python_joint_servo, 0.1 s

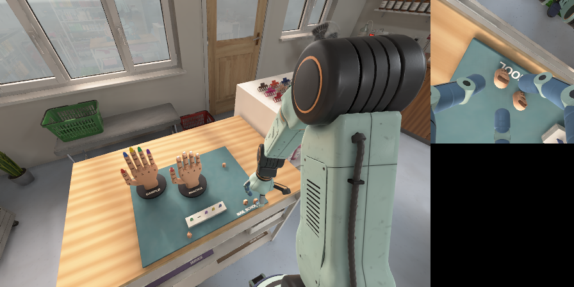R joints 25 19 132 9 21 -126, 305 -148 61, 1 0 -100, -6 100 0, 40, tips 0 -28 146, 24 14 146, -24 14 147. Torso joints 276. Base. Camera 47 173 712, 66 -32 -68, -44 -90 0
arm.servo_j([0.429, 0.335, 2.311, 0.164, 0.372, -2.206])
arm.gripper.move(0.040)
arm.move_thumb(0.000, -0.028, 0.146)
arm.move_index(0.024, 0.014, 0.146)
arm.move_middle(-0.024, 0.014, 0.147)
torso.move(0.276)
base.move(0.000, 0.000, 0.000)

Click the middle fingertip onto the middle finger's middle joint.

arm.servo_j([0.430, 0.355, 2.310, 0.173, 0.354, -2.226])
arm.gripper.move(0.034)
arm.move_thumb(0.000, -0.024, 0.146)
arm.move_index(0.021, 0.012, 0.146)
arm.move_middle(-0.020, 0.012, 0.147)
